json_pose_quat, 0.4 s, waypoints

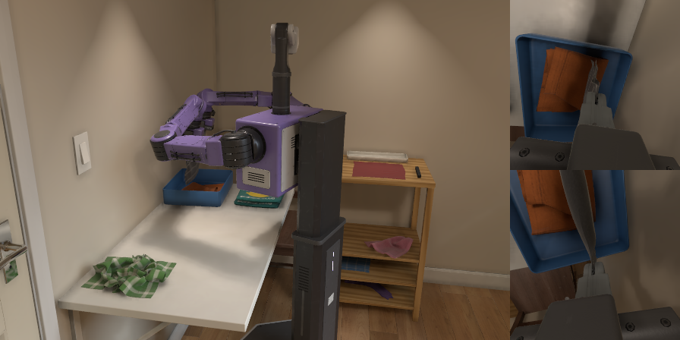R 597 -220 988, 15 7 -99, 90 41 16, 2. L 512 -39 989, 15 7 -99, 90 41 17, 2. Base. Camera -738 1386 1526, 52 -80 -31, -84 -54 0
{"right": {"position": [0.597, -0.220, 0.988], "rotation": [0.043, 0.540, 0.838, 0.069], "gripper": 0.002}, "left": {"position": [0.512, -0.039, 0.989], "rotation": [0.045, 0.538, 0.839, 0.072], "gripper": 0.002}, "base": [0.000, 0.000, 0.000]}

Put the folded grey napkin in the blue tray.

{"right": {"position": [0.649, -0.195, 0.955], "rotation": [0.073, 0.537, 0.833, 0.114], "gripper": 0.004}, "left": {"position": [0.564, -0.015, 0.955], "rotation": [0.074, 0.534, 0.834, 0.117], "gripper": 0.004}}
